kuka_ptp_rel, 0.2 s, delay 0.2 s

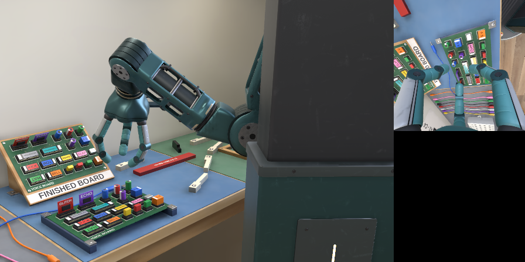R joints -84 8 119 -46 -107 -112, 202 344 133, 8 16 -98, -100 4 -8, 45, tips 0 -32 153, 26 15 153, -26 15 152. Torso joints 727. Base. Camera -741 242 469, 96 -6 -28, -6 -100 2

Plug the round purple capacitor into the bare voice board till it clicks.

PTP_REL {A1 -0.79, A2 -0.50, A3 1.38, A4 0.39, A5 0.20, A6 -0.86}
GRIP(101.4)
SET_thumb({thumb_x 0.0, thumb_y -10.7, thumb_z 0.0})
SET_index({index_x 9.4, index_y 5.0, index_z 0.1})
SET_middle({middle_x -10.1, middle_y 4.8, middle_z 0.1})
